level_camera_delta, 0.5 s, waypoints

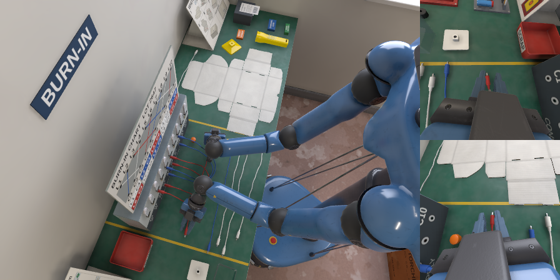R 51 1226 621, 6 71 71, 100 0 -8, 22. L -74 1227 171, -32 71 -63, -89 0 45, 22. Base. Camera 2066, 2 90 43, 100 -2 0

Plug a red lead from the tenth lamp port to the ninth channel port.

R498541501 L499541502500496500500
